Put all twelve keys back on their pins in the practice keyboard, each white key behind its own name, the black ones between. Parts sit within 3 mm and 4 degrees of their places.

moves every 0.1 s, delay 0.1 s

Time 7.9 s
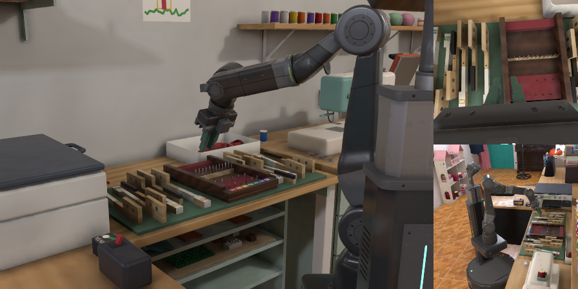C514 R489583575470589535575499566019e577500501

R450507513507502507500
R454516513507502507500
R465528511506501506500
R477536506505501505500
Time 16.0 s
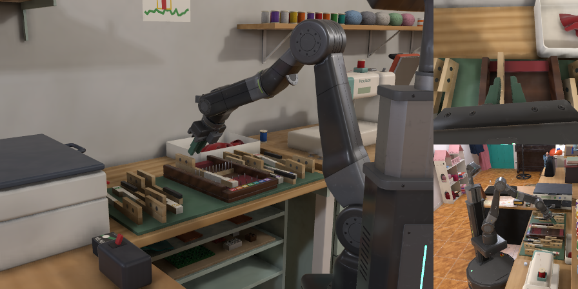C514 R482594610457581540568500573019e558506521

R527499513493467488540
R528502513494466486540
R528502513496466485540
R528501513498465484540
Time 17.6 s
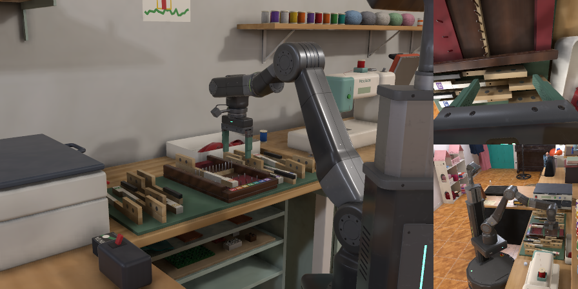C514 R517602630500600500437500578103e552519547

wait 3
R500503499
R501508499
R501513499
R501514499
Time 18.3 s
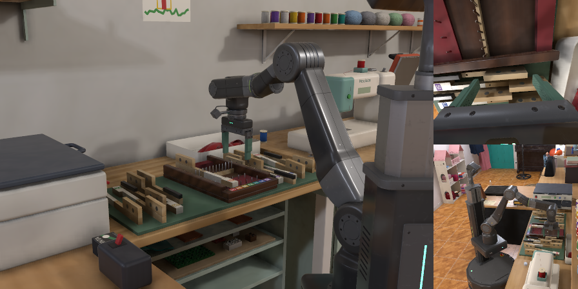C514 R517604629500600500437500578103e552519548

R500513499
R500509499
R501504499
hold
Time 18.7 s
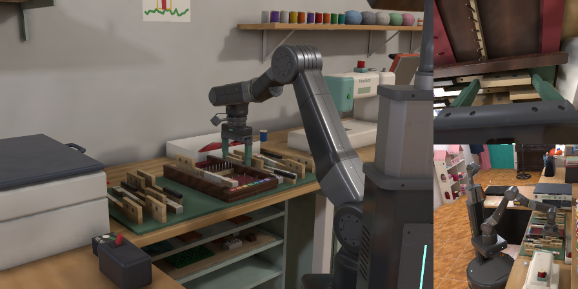C514 R517610629500600500437500578103e551520549

hold
R501499499500500500473
hold
hold
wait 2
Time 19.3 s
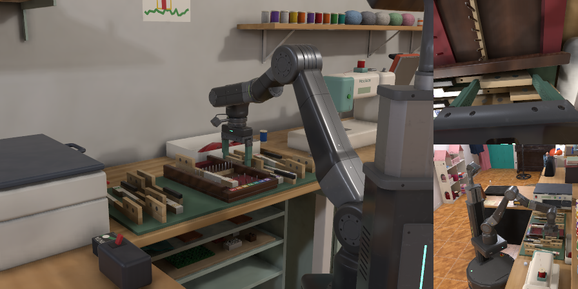C514 R517610629500600500437500578095e551520549

hold
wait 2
R500487500
R500474499
R499461498
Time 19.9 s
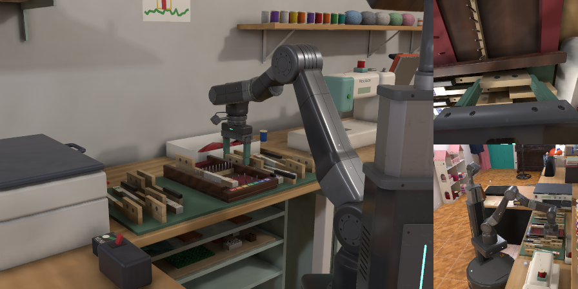C514 R517606630500600500437500578089e551520549

R496456497
R485459494
R473468489500499500500
R463482485
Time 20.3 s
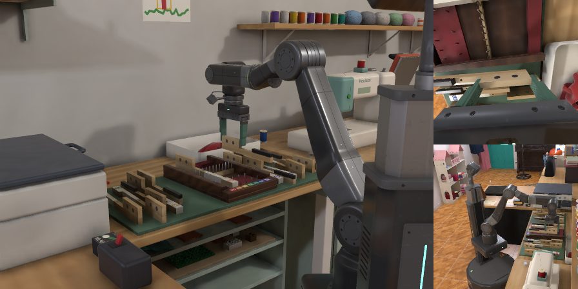C514 R512590628500600500437500578089e552517545

R458493484500499500500
R455499483
R455499483500499501500
R458501483
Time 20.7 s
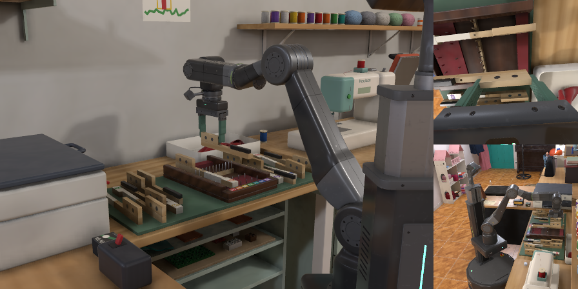C514 R493587621501600500436500577089e544520543

R462503485500499501500
R471508489
R483510493500499500500
R493507496
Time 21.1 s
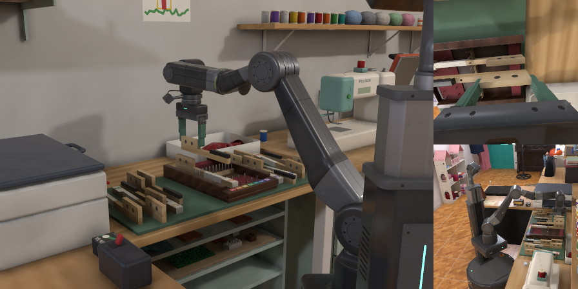C514 R479590616500600500435500576089e536524542

hold
hold
hold
R501500499
hold
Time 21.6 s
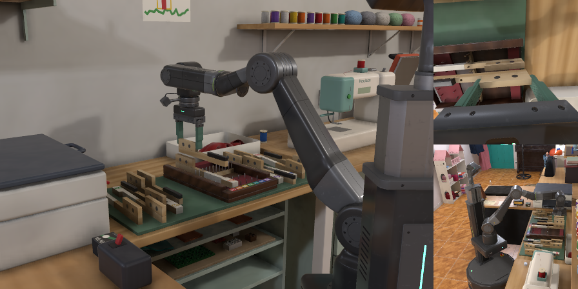C514 R478591615500600500435500576089e535525542

R502501499
R502503499
R501504499
R500504499
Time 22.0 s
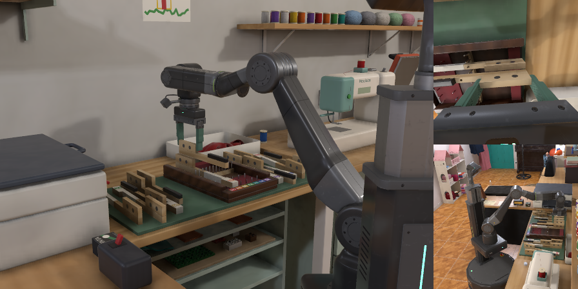C514 R478592615500600500435500576089e535525542

R501504499
R501505499
R501504499
R501504499
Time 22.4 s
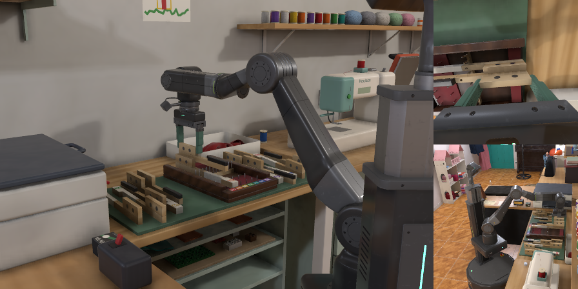C514 R478595615500600500435500576089e535525543

R501504499
R501505499
R501505499
R501504499
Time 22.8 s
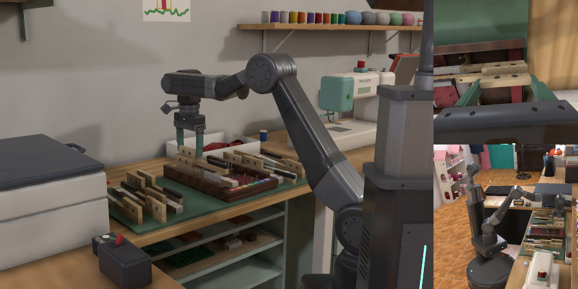C514 R478597615500600500435500576089e534525543

R501504499
R501505499
R501505499
R501504499
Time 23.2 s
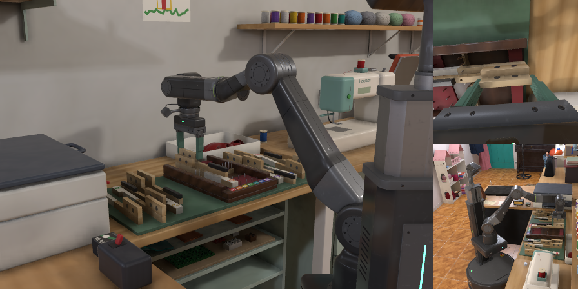C514 R478600615500600500435500576089e534525543

R501504499
R501504499
R501504499
R501505499
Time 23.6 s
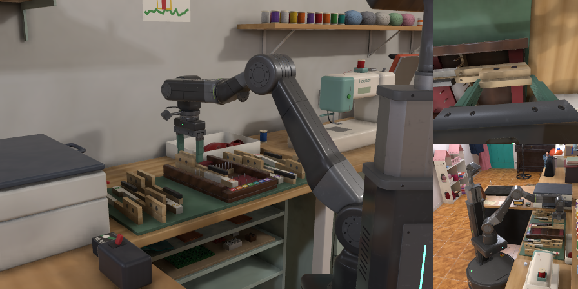C514 R478602615500600500435500576089e534526543

R501504499
hold
hold
R501499499500500500510
hold
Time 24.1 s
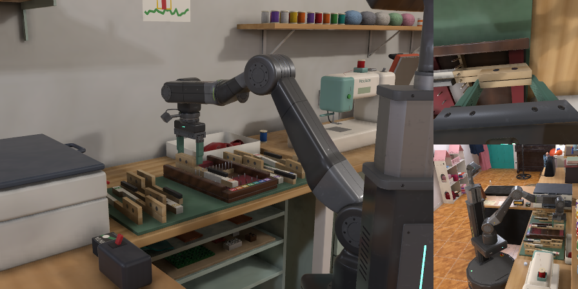C514 R478603615500600500435500576089e534526543

hold
hold
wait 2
R500487499
R498476497
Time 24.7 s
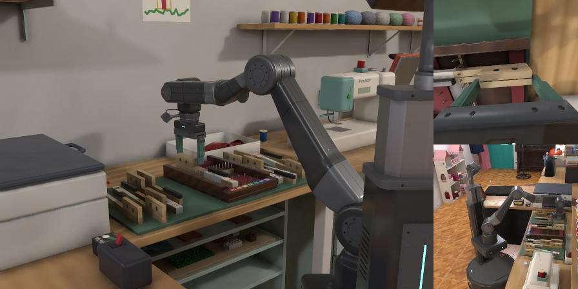C514 R478603615500600500435500576099e534526543

R487474488
R475481477500501500504
R467490470
R465496468
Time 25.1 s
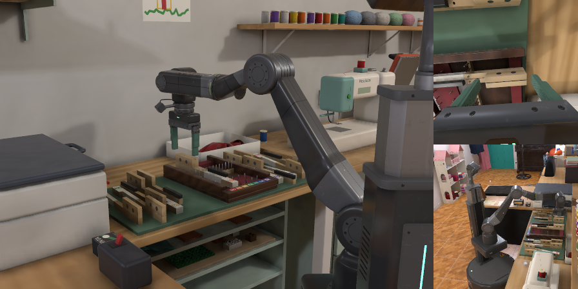C514 R472594610500600500435500576099e532525540

R464499468500501501500
R464499468
R465499468500501500500
R465501468500501500500
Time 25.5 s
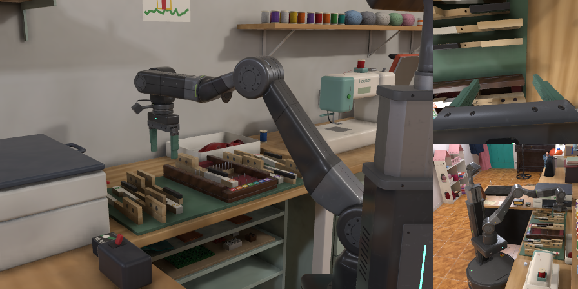C514 R457594597500600500436500577103e525527535

R467507471
R472513474
R482517482
R490516491500501501500
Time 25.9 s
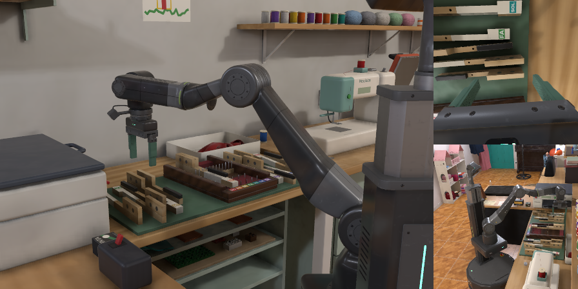C514 R442597585500600500437500578103e517532530

R497510497
hold
R501499499
hold
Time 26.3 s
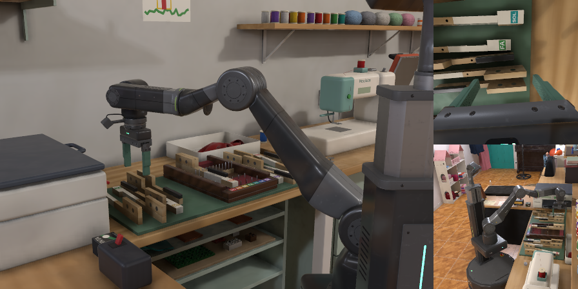C514 R440602582500600500437500578103e515533529

R501500499
R501504500
R502509500
R502513500
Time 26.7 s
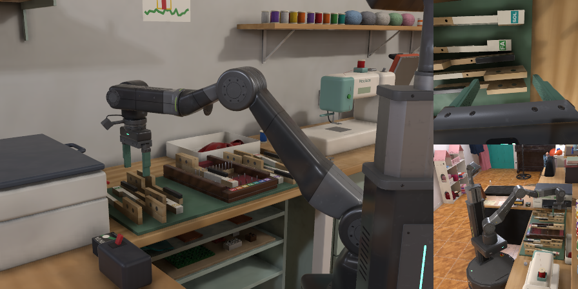C514 R440603582500600500437500578103e515533529

R501514499500500500500
R501512499
R500509499
R501504500
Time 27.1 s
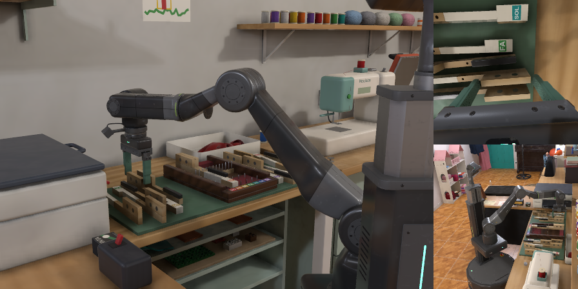C514 R440609582500600500437500578103e515534529

hold
hold
R501499499500500500473
hold
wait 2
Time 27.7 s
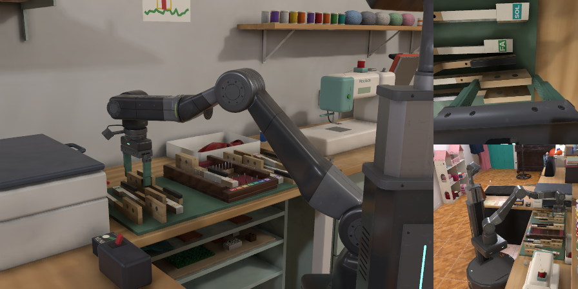C514 R440610582500600500437500578103e515534530

hold
hold
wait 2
R500487500
R501473500
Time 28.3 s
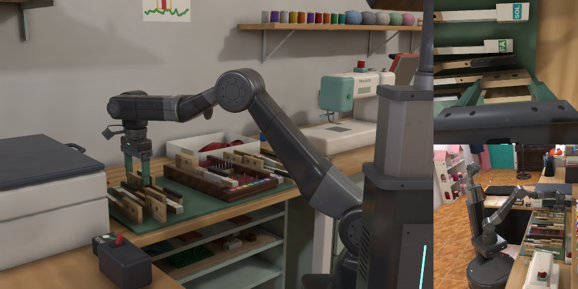C514 R440609582500600500437500578089e515534530

R503460501
R506455503
R515459512
R525469520500499500500
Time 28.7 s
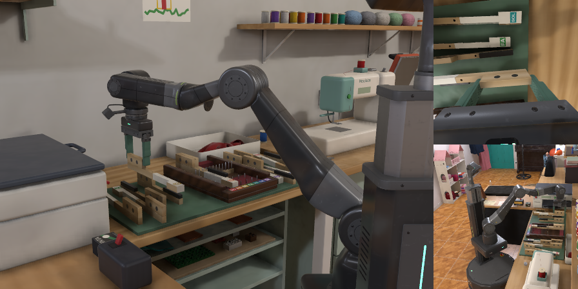C514 R441593584500600500437500578089e517532529

R533483527
R536494531500499500500
R538499532
R538499532500499499500
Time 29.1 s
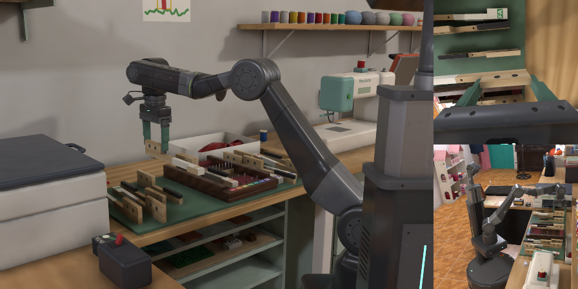C514 R455587596499600500436500577089e524528533

R539499532
R538500532500499500500
R537501530
R533503527
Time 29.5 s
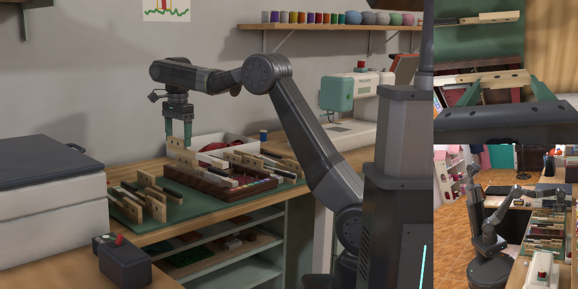C514 R471587610500600500435500576089e531525539

R525506520
R516509512
R508507505
hold
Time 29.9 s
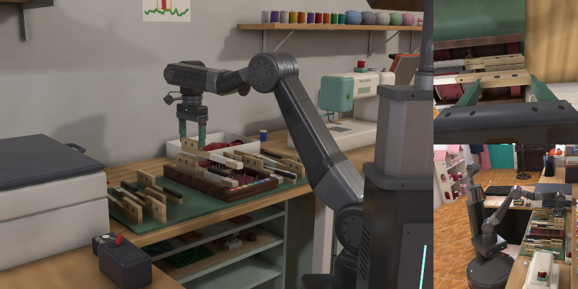C514 R480591618500600500435500576089e536525543

hold
hold
R501499499500499499500
R501500498
R501502498
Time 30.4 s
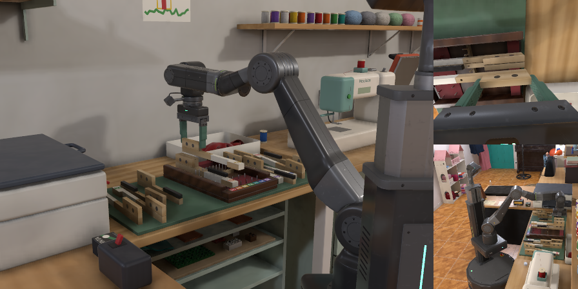C514 R480591618501600500435500576089e536525544

R501503499
R501504499
R501504499
R501504499
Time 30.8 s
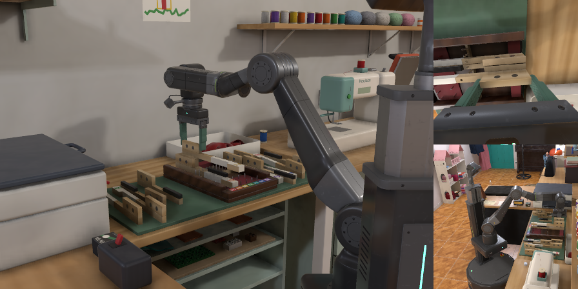C514 R481593618501600500435501576089e536525544

R501504499
R501505499
R501505499
R501504499
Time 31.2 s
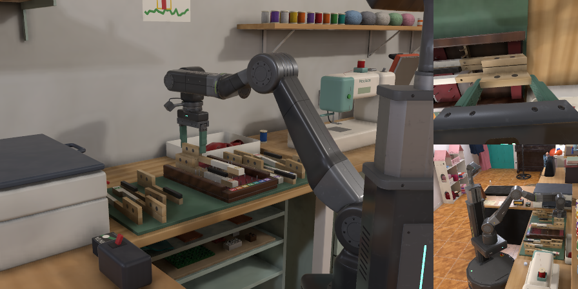C514 R481595618501600500435500576089e535525544

R501504499
R501504499
R501504500
R501505500
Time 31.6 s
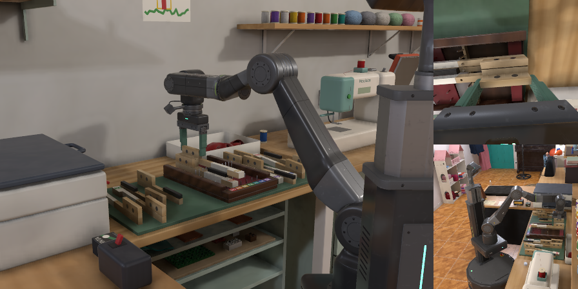C514 R480597618501600500435501576089e535525544

R501505499
R501505499
R501504499
R501504499
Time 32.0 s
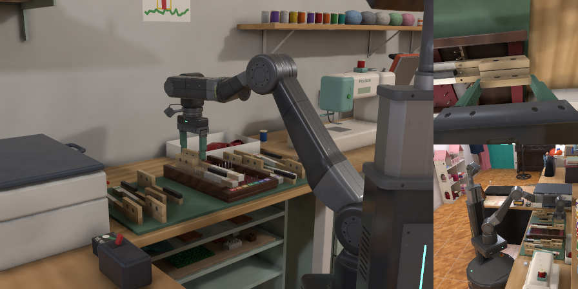C514 R480600618501600500435501576089e535526544

R501504499
R501505499
R501505500
R501503500
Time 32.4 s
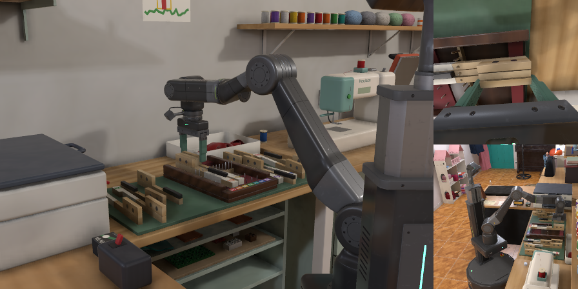C514 R480602618501600500435501576089e535526545

hold
R501499499
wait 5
R501499499500500500510
R502499499
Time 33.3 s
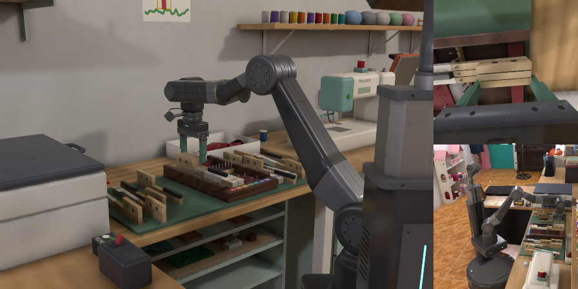C514 R480603618501600500435500576089e535526545

hold
hold
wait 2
R500486498
R499475495
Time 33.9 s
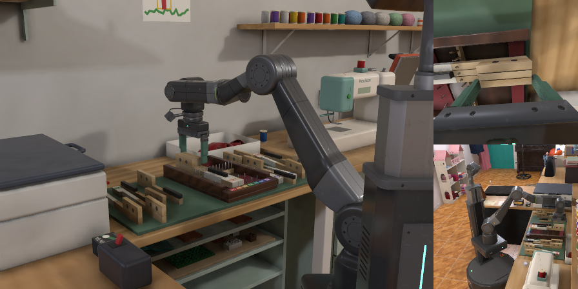C514 R481603618501600500435501576099e535526545

R495475479
R490484463500500500504
R488490453
R487496451
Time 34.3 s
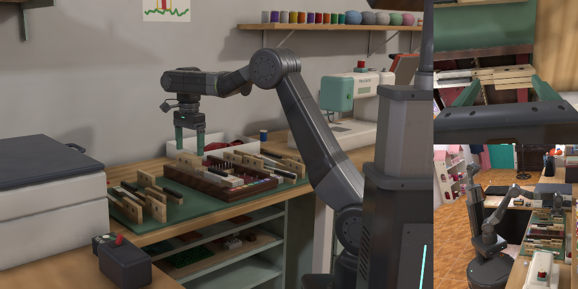C514 R477594607501600500435500576099e536522539

R487499451500501500500
R487500451
R487499451
R487499451
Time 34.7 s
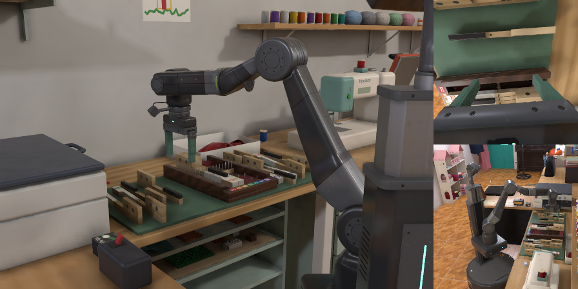C514 R472594586501600500435500576103e538516527

R487499451500501501500
R487499451
R486499451
R486501452
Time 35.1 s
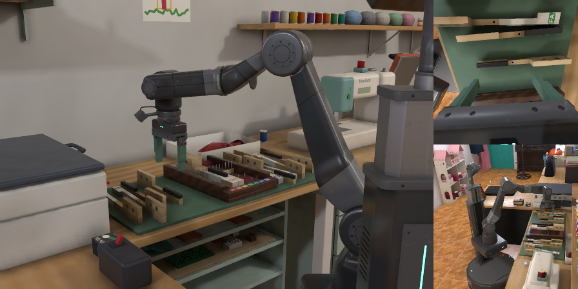C514 R466594565500600501436500577103e540512517

R488507455
R490513460
R493518473
R497518486
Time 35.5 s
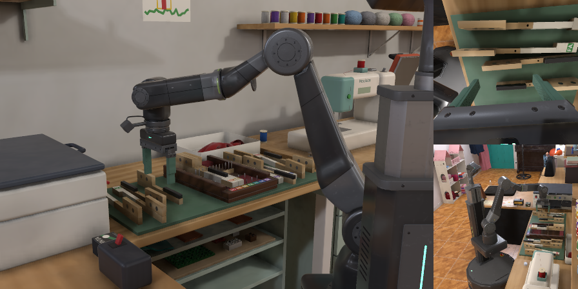C514 R460598547500600501436500577103e540511509

R500511495
R500503498
hold
hold
hold
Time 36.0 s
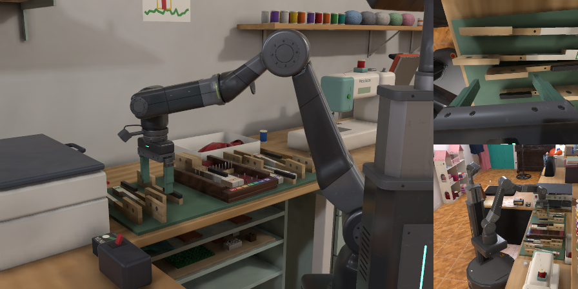C514 R460602545500600500436500577103e539511508

hold
R501499501
R501499502
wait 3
R501504500500501500500
R501509500
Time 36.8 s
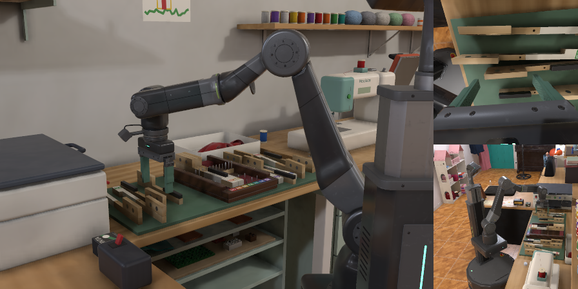C514 R460602545500600500436500577103e539511508

R501514500
R501515500
R500513500
R500509500
